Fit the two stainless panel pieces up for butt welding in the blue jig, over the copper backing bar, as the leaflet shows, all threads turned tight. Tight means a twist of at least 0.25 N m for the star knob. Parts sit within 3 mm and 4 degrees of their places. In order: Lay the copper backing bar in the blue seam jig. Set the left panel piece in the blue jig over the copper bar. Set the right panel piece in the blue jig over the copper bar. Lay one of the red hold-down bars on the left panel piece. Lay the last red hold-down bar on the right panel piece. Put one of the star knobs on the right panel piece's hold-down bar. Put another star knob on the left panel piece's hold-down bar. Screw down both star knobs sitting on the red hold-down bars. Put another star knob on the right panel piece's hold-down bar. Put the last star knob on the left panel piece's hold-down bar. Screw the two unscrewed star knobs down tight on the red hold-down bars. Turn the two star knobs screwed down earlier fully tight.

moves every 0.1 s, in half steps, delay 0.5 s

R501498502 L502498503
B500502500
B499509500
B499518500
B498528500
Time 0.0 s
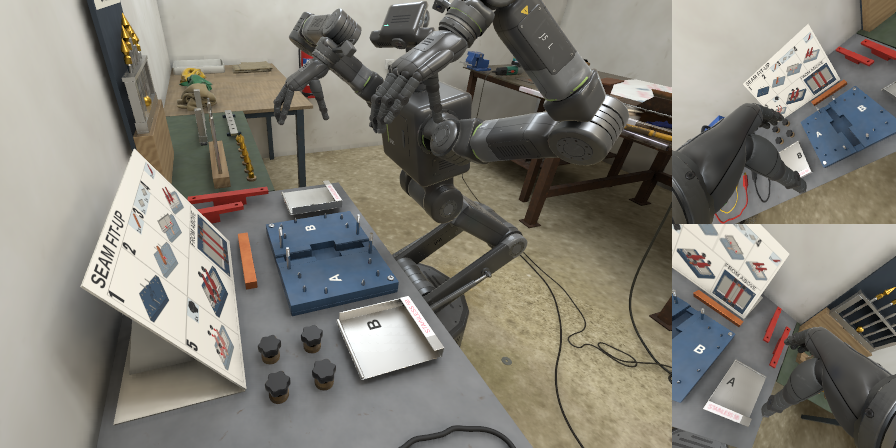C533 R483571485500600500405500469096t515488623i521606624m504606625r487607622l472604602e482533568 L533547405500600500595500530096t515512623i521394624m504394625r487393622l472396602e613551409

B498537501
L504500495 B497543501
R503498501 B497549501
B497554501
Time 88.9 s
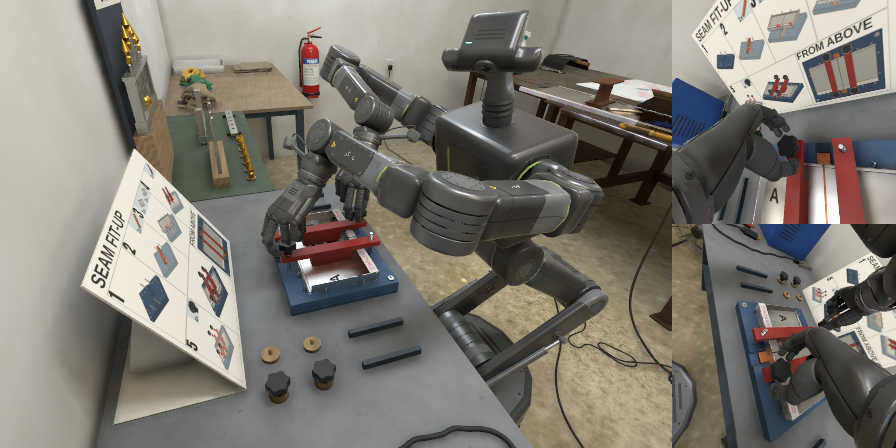C533 R518612439500600501472501404047t515516624i524577626m506578626r490540566l479539560e507552538 L478612405500600500559500580046t515484624i524422626m506422625r490460566l478461559e541562362

R502500499500430500500t500505500i500494500m500494500 L502498499500434500500t500496500i500506500m500504500
Rt500504500m500495500 L505498497502470499500t500496500i500505500m500504500
Rt500501500i500498500m500499500 Lm500504500
R506496501500500500500t500507499i499496499m500497499r500501499l500500499 Lt500499500m501500500
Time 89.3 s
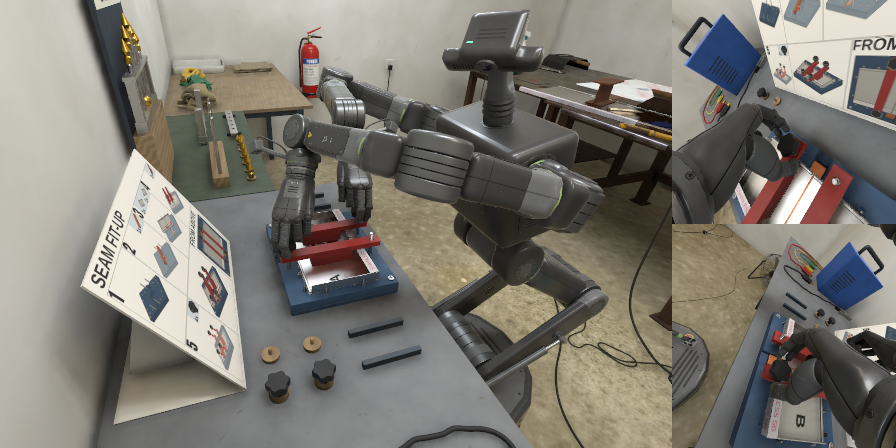C533 R517612439500600500531500405042t515518625i524574626m507575626r490540566l479539560e501569538 L479612405500600500502500600042t515481624i524425626m506424625r490460566l478461559e537552379

R504498499t501516496i499492498m499494497r500500497l500500497 Lt500490498i499506499m500503499r500500498l501500499
R502498499500502500500t502516496l501500497 L502498499500504500500t500482495i498510497m500507497r500500497l501500497
R503498498501532502500t502511498i500495499m500496499r500500497 L502498499498532501500t500480495i498511497e508484487
R504496499501572502500t502509498m500497499r500500497l501501498 L503496498500570500500i499512497m500508498r500500497l501500497e523462461
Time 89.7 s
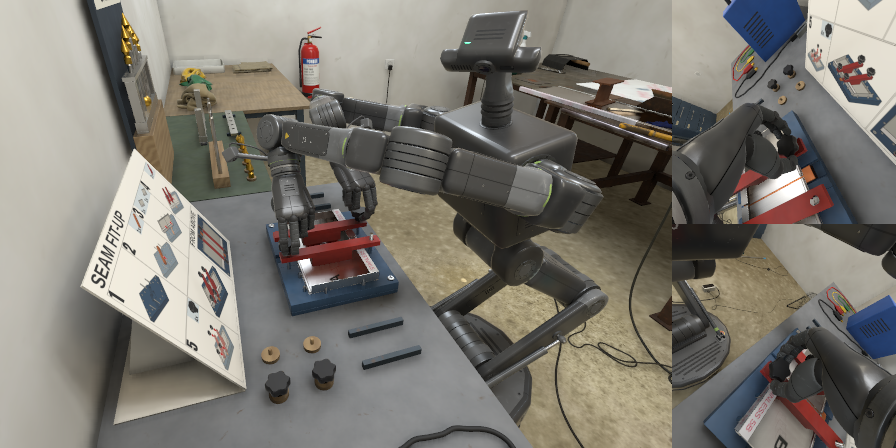C533 R517612439500600500558500419034t515521625i524569626m507569626r490540566l479539560e498576532 L479612405500600500472500596033t516478624i524430626m506429625r490460566l478461559e535556384

R506496501501590502500l501501498 L506496498500590500500t500486497i499510498m500506499r500500497l501499498
R504496499500590500500r500500497l500500498e519450526 L506496498500592500500t500489498i499508499m500504500l501499498
R503498498500590500500t503508499r500501497l500500498 L503496498500590500500m500504499r500500497l500500498
R503498498500588500500 L503496498500588500500i499508498l500500498
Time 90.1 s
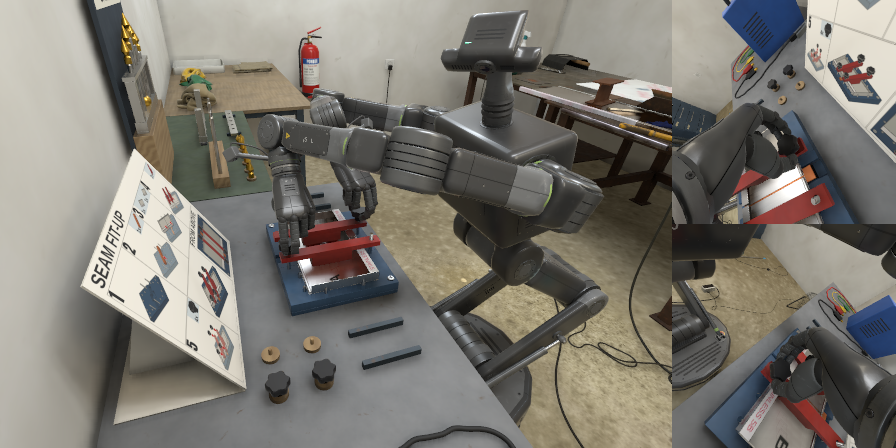C533 R517612439500600500551500414031t514523624i524569626m506569625r490540563l479539557e499575534 L478612406500600500481500598030t516476624i523431625m506430624r490460564l479461557e535555383

R504496499498588501500r500501497l500501498e503446467 L504496499501588502500t499490498m500504499r500499497l500500498
R504498499501590502500 L504498499503590501500t499492498i499506498m500503499l500499498
R504498499501598502500r500501498l500501498e493436416 L504498499502596499500t498493498m500502499r500499498e545518423
R503498498501602502500t503506499i499495499 L503498501500602500500r500499499l500499499
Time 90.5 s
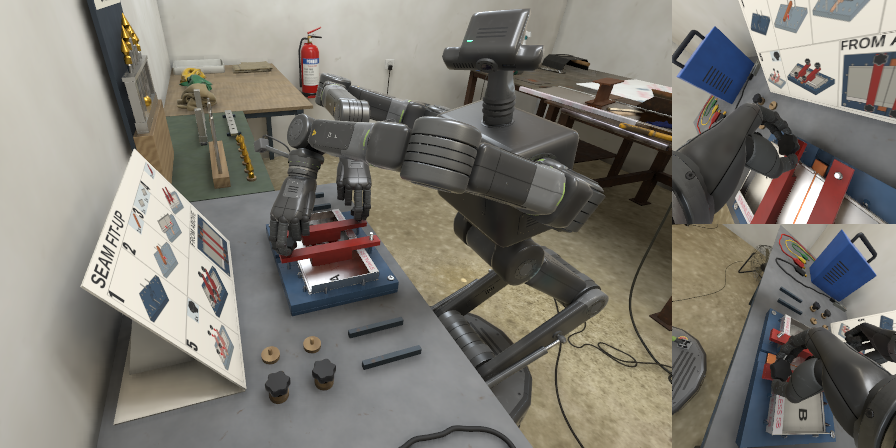C533 R518612439501600500489501401031t514523624i524569626m506570625r490540560l479540554e503565539 L479612405500600500544500590030t516476624i524431626m506430625r490460561l479460554e542550370

R504498499501602502500r500501499e501440387 L503496501501602502500t499492499i499508499m500504499l500499499
R504498499503600501500r500501499 L504496499503600501500t500488498i499510498m500506498r499499499
R503498501503594501500r500502499 L504496499503594501500m500507498r499499499e525540458
R503498501503590501500e518466407 L503498501501590502500t500490498i498509498
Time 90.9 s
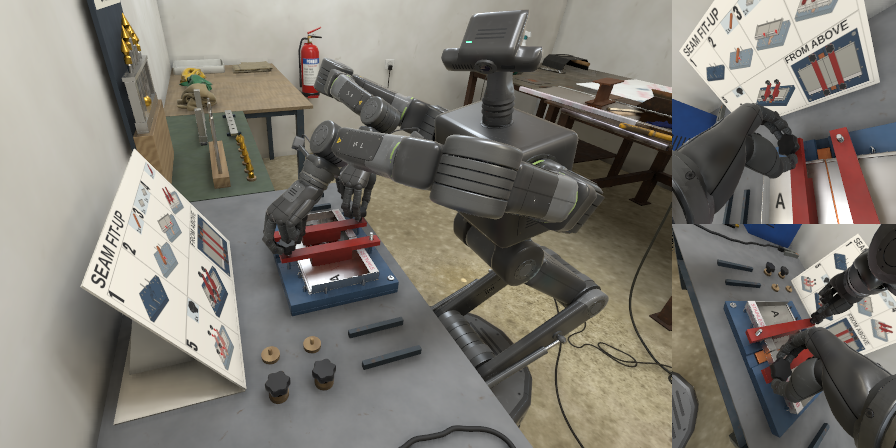C533 R518612439501600500430500429031t514523624i524569626m506570625r490541557l478541552e502554529 L479612405501600500590499544031t516476624i524430626m506430625r490459558l479460552e550551354

R506498501503588501500e530456418 L503498501501586502500t500492498m500505499r500499499
R506498501503588501500e539454427 L503498501500588500500t501494498i498508498e480586494
R504498499502590499500e540458436 L503496501502590499500t501495499i499507499m500504499e463606512
R503498501502596499500t500503499i499497499m500498499e545460440 L503498501502596499500t500497499i500503499m500502499e452592533
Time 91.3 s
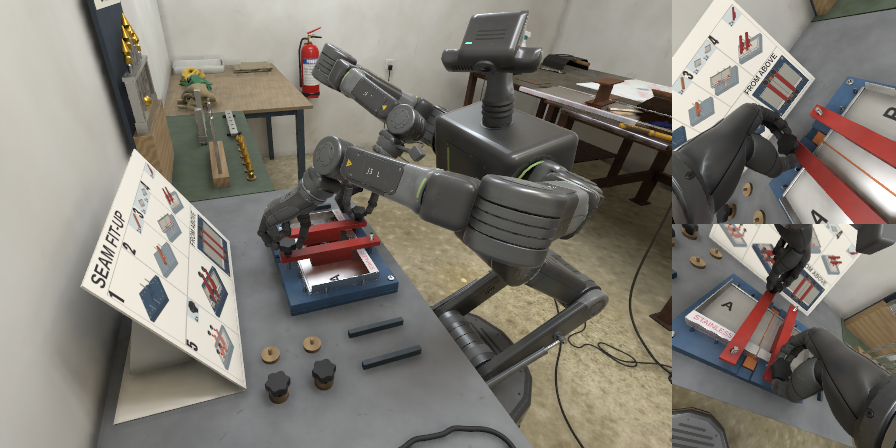C533 R517612439501600499400501492031t515523624i524569626m506570625r490542556l478541551e503544506 L479612405500600500596499474030t515475624i525430626m506429625r490458557l478459551e558559342

R506498501502602499500t499500500i500499500m500501500e545464445 L503498501502602499500t500499500i501500500m500500499
R506498501500584500500t500499500i500501500e539472458 L504498502500584500500t500501500i500499500m500499500
R504496499500544500500t500498500i500502500m500501500 L504496502500546500500i500498500m500499500
R504496502500488500500t500497500i500502500m500502500 L504498502498490501500t500502500i500497500m500498500
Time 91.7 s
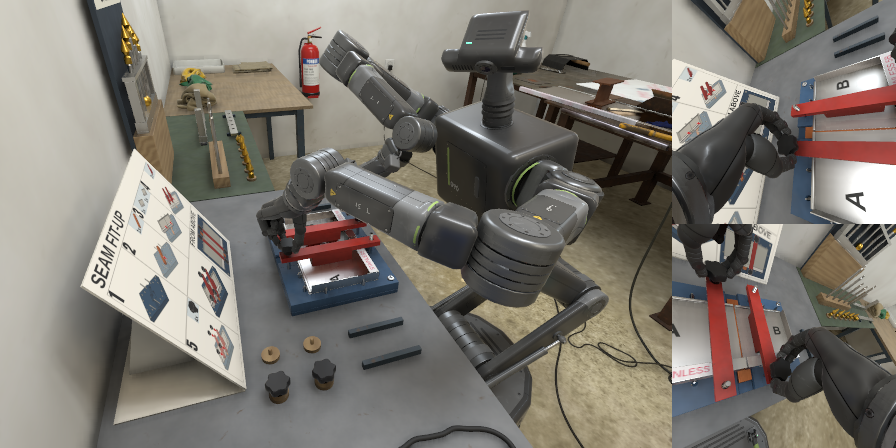C533 R517612439500600500415500553032t516524624i524569626m506570625r490543556l478541551e511535491 L478612405500600499562500421031t515476624i524430626m506429625r490457556l478459551e554574341

R502498503500436500500t500496500i500503500m500503500 L501498502499434498500t499503500i500496500m500496500
R501498502500406500500t500495500i499506500m500506500r500499502l500499503 L503498501500404500500t500506500i500494500m500494500r500501502l500501504
R503498501500400500500i499505499m500504500r500498506 L501496502501400502500i499496499r500502506l500501503e544468457
R501498502500404500500r500498504l501498504 L499498503501404502500m500498500r500501505l501502506
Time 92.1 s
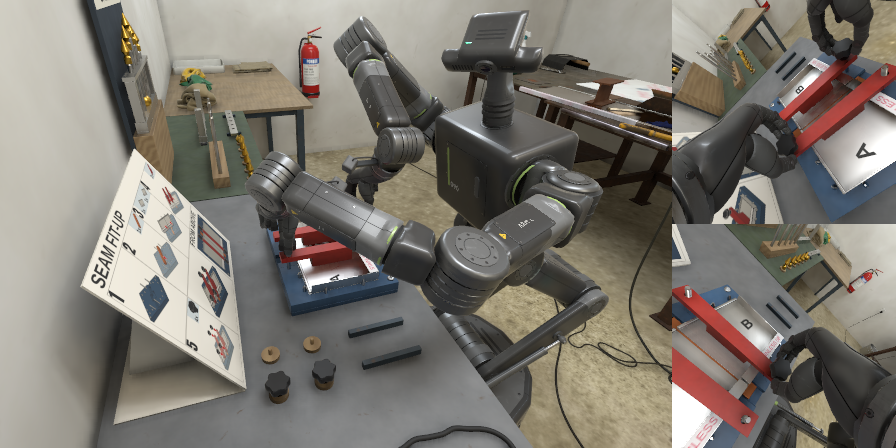C533 R518612438500600500456500590035t515522624i524572626m506573625r490543556l478541551e519528483 L479612405500600500511501401034t515477624i524428626m506428625r490457556l478459551e546581349

R499498503500406500500r500498506l501499504 L499498503500406500500t500502500m500501500l500501503
R499498503500410500500m500499500r500499505l501499504 L501498504500410500500r500500502l500500503
R501498502498408501500i500499500l500500504 L502496503500406500500r500500502l500500502
R502498503498402501500l500500502 L502496503502400499500i500501500r500500502
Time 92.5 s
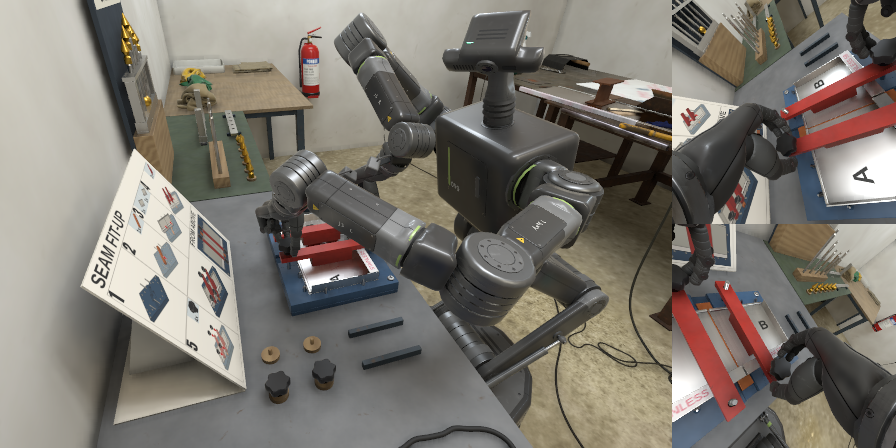C533 R518612438500600500415500552045t515517624i524577626m506578625r490542558l478540553e517528491 L479612405500600500563500422045t515482624i524423626m506422625r490459558l478460553e554577341

R502498503500398500500r500500501l500500501e477550615 L499496503500398500500r500500502l501500502
R502498503500396500500 L499498503500394500500r500500502
R501498502500398500500 L501496502500396500500
R501500502499408498500e498556585 L501498502500406500500r500501501l500500501
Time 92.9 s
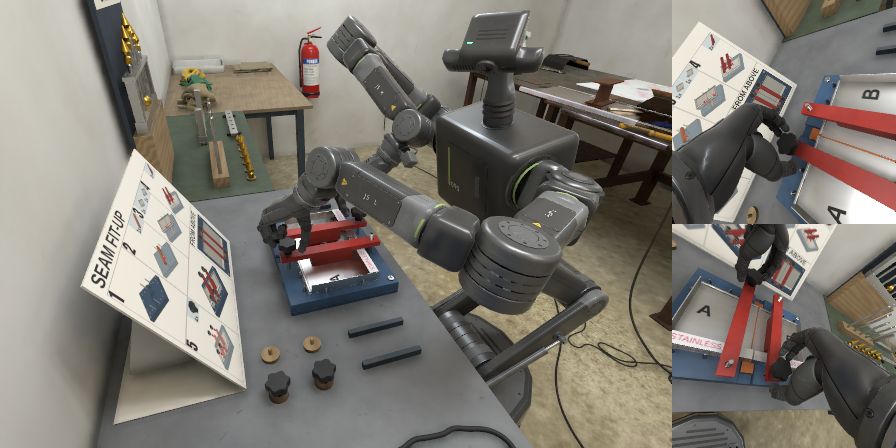C533 R518612438500600500401500486046t515517624i523578625m506577625r490540565l479539558e511532507 L479612405500600500598500479046t515484624i523422625m506423625r490459563l478460557e555569341

R500498500499416498500 L503498501499414498500r500501501e458488571
R500498500498418501500 L504498499499416498500e464478573
R501496497498420501500e483562525 L503498501500418500500e472462578
R501498497500420500500e469588508 L503498501500420500500e481454577
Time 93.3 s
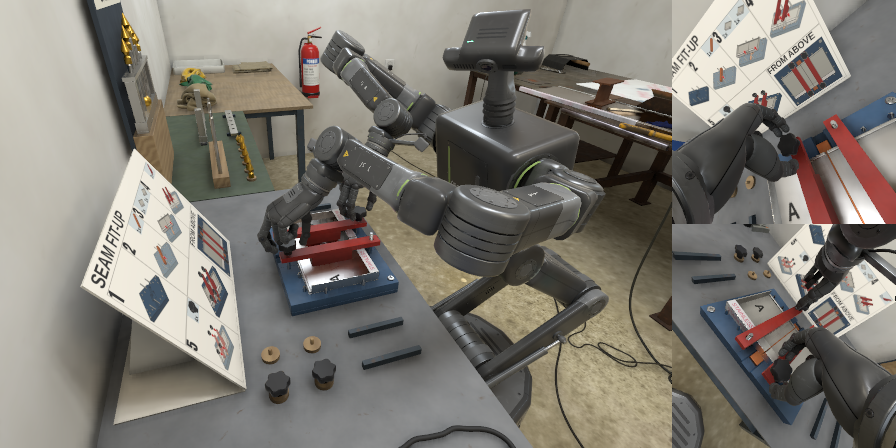C533 R518612439500600501437501422046t515516624i523577625m506577625r490540566l478539559e508543530 L479612405500600501586500551046t515484624i523423625m506423625r490459565l479460559e547564352

R502500499500416500500t500505500i500496500m500495500e460608490 L502498499500416500500t500495500i500504500m500505500e482462583
R500500500500408500500e459612467 L501496497500410500500
R502498499500412500500i500496500m500495500 L502496499500414500500i500504500m500505500
R503498498500444500500t500504500i500496500m500495500 L504498499500448500500t500496500i500504500m500505500
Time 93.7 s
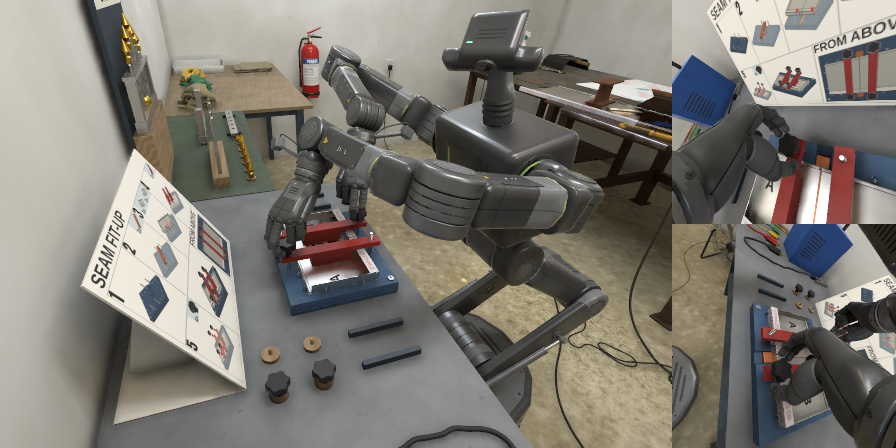C533 R518612439500600500491500400046t515516624i523577625m506577625r490540566l478539559e507553540 L479612405500600500542500591046t515484624i523423625m506423625r490460566l478461560e539559367

R503498498498492501500t500504500i500496500 L504500499500496500500t500496500i500504500e500498507
R504498499501546502500t500499500i500496500 L504496499500546500500i500504500e517458486
R503498501501582502500t500508499i500498500m500497499 L503496498500580500500t500494499i500502500m500502499l501500499e530446466
R504498499500594500500t502519495i499494498m500491496r500500497l501500498 L503498498500594500500t501484496i499506498m500507497r500500497l500500497
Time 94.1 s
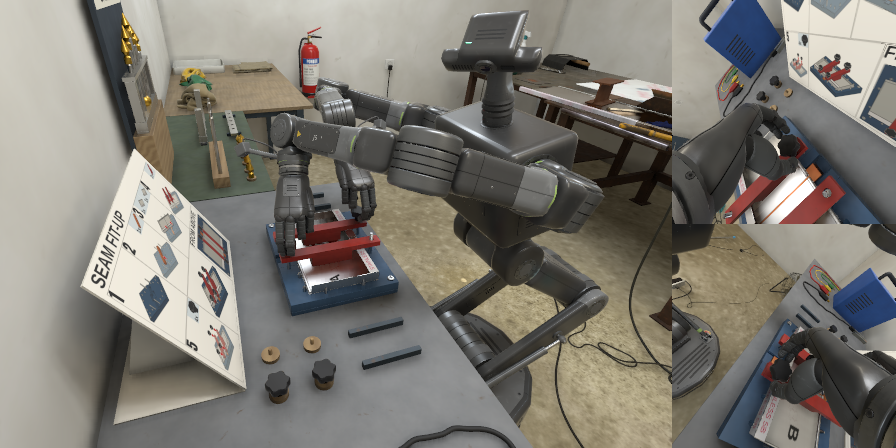C533 R517612439501600500552500414037t515521624i523573625m506572625r490540566l478539559e499574534 L478612405500600500479500598037t515479624i523427625m506428625r490460566l478461560e535556382

R502498499500592500500t503525493i499491498m499487495 L502500499500592500500t501477493i499510497m500511496l501500497
R501498497500588500500t503519495i499493498m499488496r500500497l501500497 L502498499500590500500t500481495i499509498m500509497r500500497
R503498498498588501500i499491499m500487496r500500497l501500497 L502496499501588502500t500481495i499510498m500510497r500500497l501499498
R502496499500590500500t501515496i499493498m500488496e498450456 L502496499501588502500t500483495m500509497l500500498
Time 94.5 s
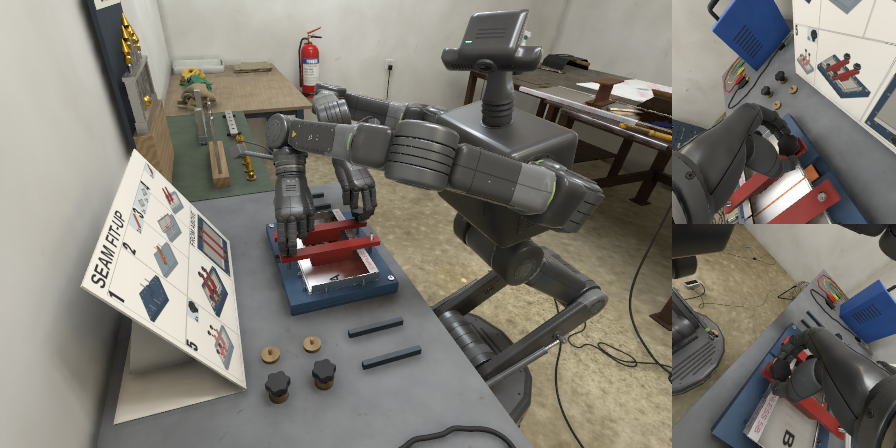C533 R518612439500600501531501405033t515522624i523569625m506570626r490540566l478539559e501570537 L479612405500600500502500600033t516478625i523429625m506430625r490460566l479461560e538550380

R502498499500592500500t501514497i499493499m500489497r500500497l500500498 L502498499500590500500i499509498r500500497l500500498
R502498499500598500500t501513497i499494498m500491497r500500497l500500498e493438409 L503498501500598500500t500484496m500508498r500500497l500500498e545522426
R503498501500602500500t501512498i499495499m500490497l500500498 L503498501502602499500l500499498
R503498501500602500500t501511498m500491497r499501498l500501498 L503498501502600499500t500485497r500499497l500499498
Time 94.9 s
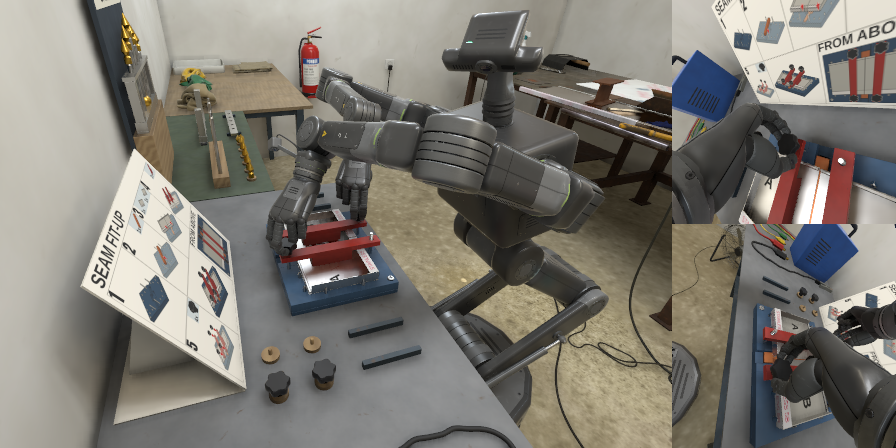C533 R518612439500600500467500405030t515525624i523569625m506570625r490540562l479539556e503562538 L479612405500600500563500577030t516475624i524430625m506431625r490460562l479460556e545548365

R503498501500600500500t501510498i499496499e510456386 L503498501500596500500t500486497i499508499l500499498e529542445
R504498502502592499500m500492498r500501498l500501499 L504498502501592502500t500487497l500499498
R504498502502588499500t501509498r500501499l500501499e530452414 L504498502500588500500t500488497i499507499m500507498r500499499
R504498502502586499500t500509498e533456426 L504498502502586499500t500489497e490568485
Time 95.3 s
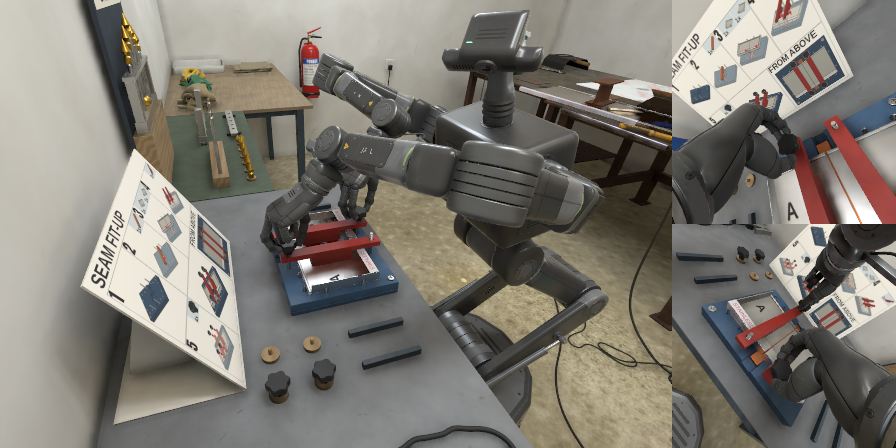C533 R518612439500600500414500449030t515524624i524569625m506570626r491540559l479539553e502550521 L479612405500600500598500518030t515475624i524430625m506431625r490460559l479460554e554552349

R504498502500590500500r500501499l500501499e535462432 L505498504502588499500t500490498i499507498r499498499e473592499
R506498501500592500500t500507499i500497500m500494498e542460439 L504498502502592499500t500493499i500505499m501505499r500499500e459600517
R506498501500598500500t500502500i500499500m500498500e553452442 L504498502499600498500t500498500i500502500m500502500r500501500
R506498501499600498500t500499500i499500500m500501500r500499501l500499501e547462451 L507500503499602498500t501500500i500499500m500499500
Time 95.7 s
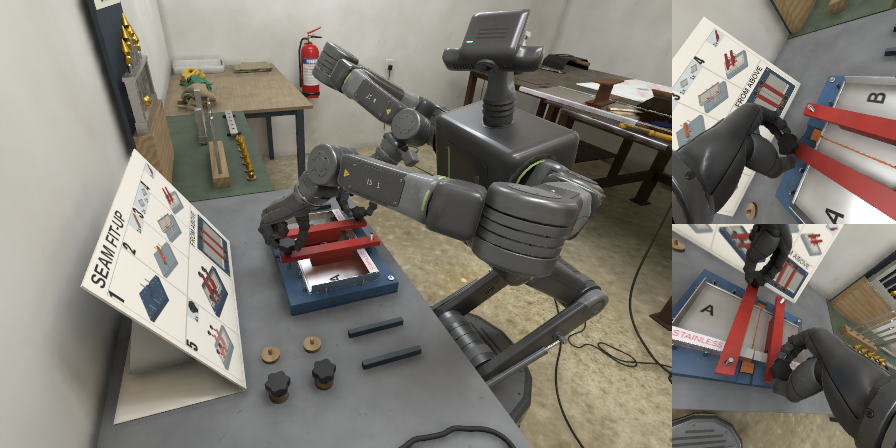C533 R517612439500600500401500514031t516524624i524569625m507570626r490541557l479541552e505541500 L478612405500600499588500453030t515475624i524429626m506431625r490459557l478458551e558561341

R504498502499568498500t500498500i499501500m500501500 L507498503500570500500t500501500i500499500
R504498502499530498500t499498500i499501500m500501500 Lt501502500i500498500m500499500
Rt499497500i500502500m500502500 Lt500502500i500497500m500498500
Rt500494500i500505500m500507500r500500501l501500501 Lt500506500i500494500m500495499r500500502l500501501
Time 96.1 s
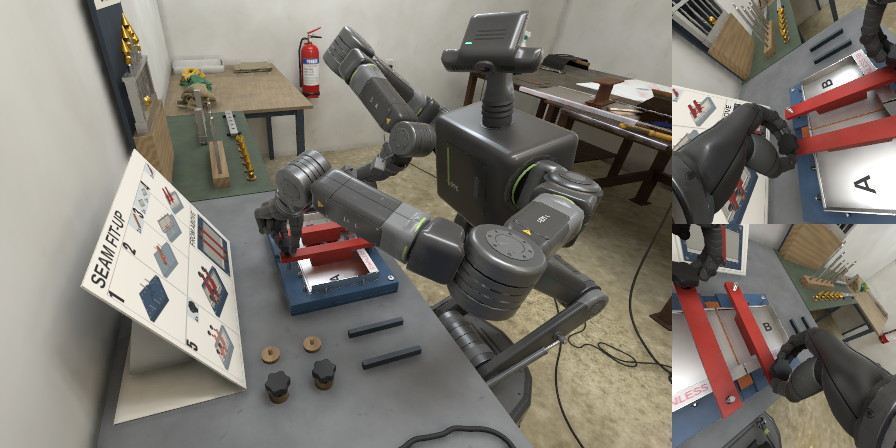C533 R517612439499600500431499573032t516524624i524570625m507571626r490542556l478541551e515532487 L478612405500600500540500409031t514476624i524429626m506430626r490458556l478458551e551578344

Rt500495500i500506499m500506499r500500503l501498502 Lt500506500i500496500m501494499r500500504
R500500500i500505500m500503499r500499503l501499505 Lm501496500r500499505l501502505
R499500503i500501500r500500506 L501500504r500501506l501501504
R498502504l500500503 L499498506r500501504
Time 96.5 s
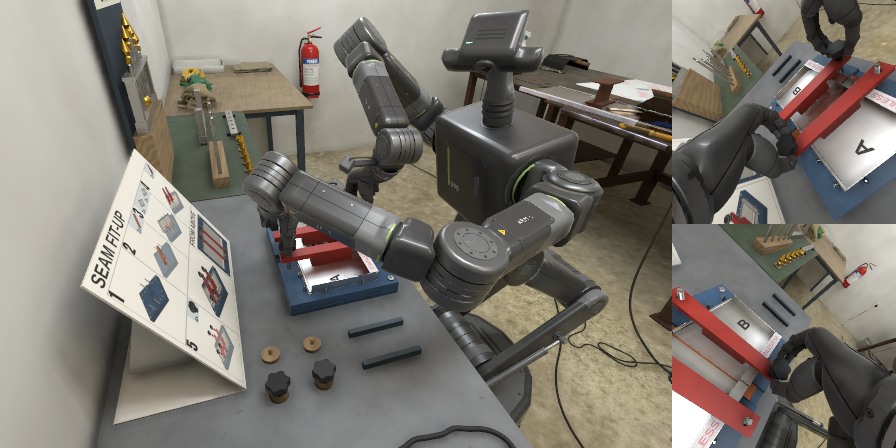C533 R518612439500600500457500590036t516522624i523573626m507572626r490541557l478540552e518529483 L479612405500600501511501401036t515478624i524427626m505427626r490459556l478458551e547579349

Rr500500504l500500502 L499498506m500501500r500501503l500500502
Rt499500500l500500502 Lr500500502
Rr500500502 Ll500500502
Lr500500501l500500502
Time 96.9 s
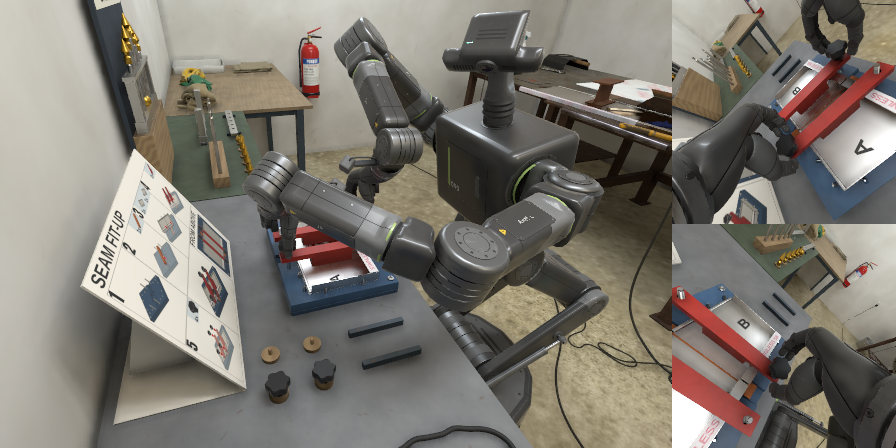C533 R518612439500600500456500590046t516517624i524578625m507578625r491540561l479539556e517530483 L479612405500600500511500401046t515483624i524423626m506422626r490459562l479460555e546579349

R501498502500484500500l500500501e505494504 L501498502500484500500
R501496502500444500500 L500498500499444498500
R501496502500410500500 L500498500499412498500l501500501
R501496502500402500500 L502496503498404501500e545462459
R501498502498406501500 L503496505501408502500
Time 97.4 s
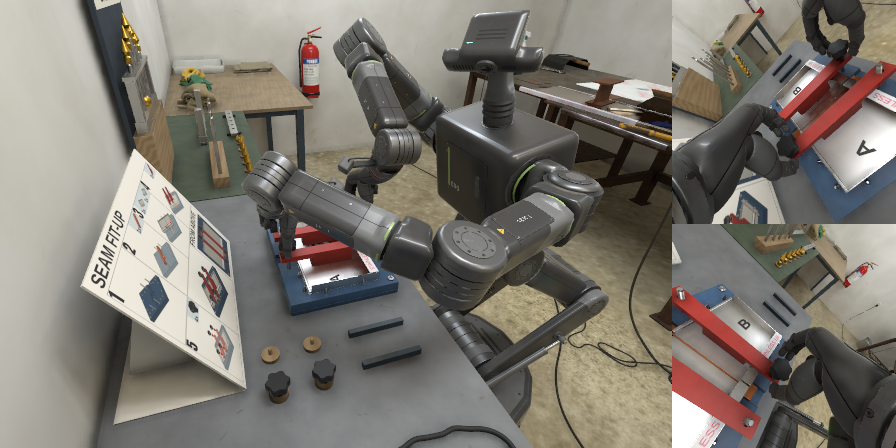C533 R517613439500600500456500590046t515517624i523577625m507578625r491540566l479539559e517530483 L478612405500600500511500401046t515484624i524423626m506423626r490460565l478460558e546579349

R499498503498410501500 L502496503501408502500
R501500504500410500500e481512577 L499500503500408500500
R501498502500410500500 L499498503500408500500e494442520
R501496502500406500500 L499498503500404500500
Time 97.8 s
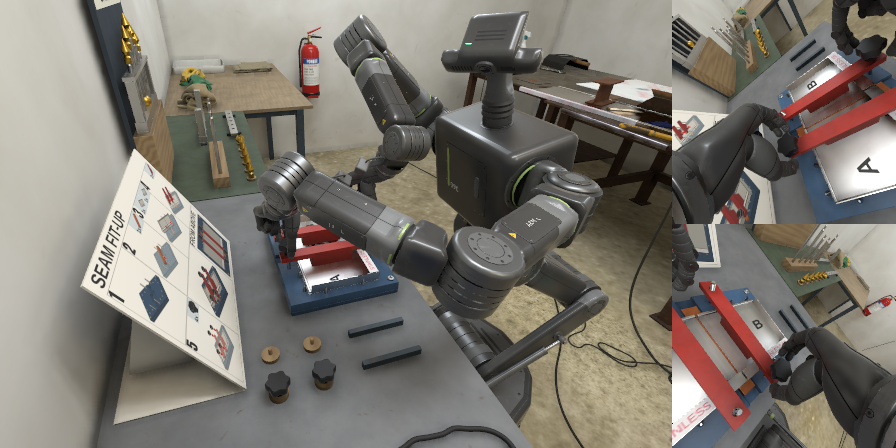C533 R517612439501600500421500562046t515517624i524577625m507578625r491540566l478539560e517528490 L478612405501600500553499415046t515484624i524423626m506423626r490460566l479461559e553575342

R502496503498404501500e477544608 L501494502500402500500e471452547
R502498503498400501500 L502496503500398500500
R502500503500398500500e494550609 L501496502500398500500
R499500503500404500500 L501500502500402500500
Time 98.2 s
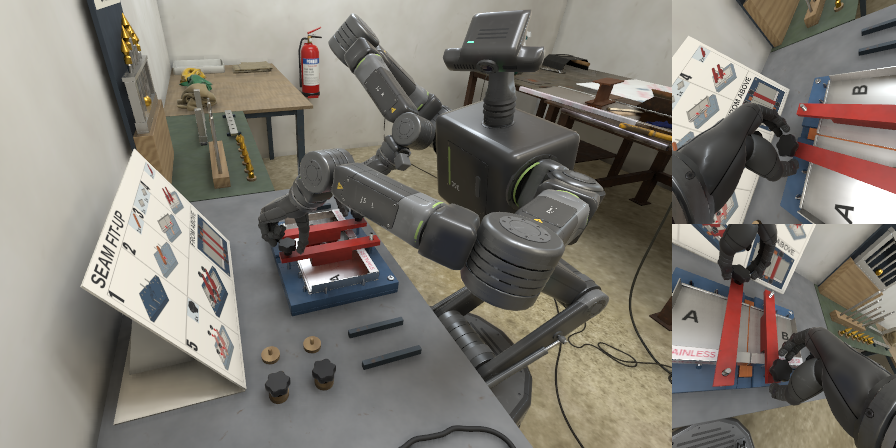C533 R517613439500600500400500500046t515517624i524577625m507578625r491540566l478539560e513530506 L478612405500600499594499465046t515484624i524423626m506423626r490460566l479460559e556565342

R500498500499414498500e500544567 L501498502500412500500e456486572
R502498499499420498500 L503498501500418500500
R502496499498424501500 L503498501499422498500
R501498497498424501500e471580519 L503500501499422498500e469506563
